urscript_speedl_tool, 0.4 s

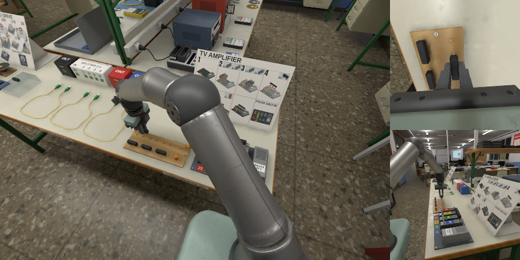R -231 617 456, -1 100 0, 34 0 94, 13. Camera 677, 0 81 59, 100 0 0

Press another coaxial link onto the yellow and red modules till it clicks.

speedl(in_tool([-0.218, 0.047, -0.058, 0.00, 0.00, 0.00]), a=5)
rq_move(254)
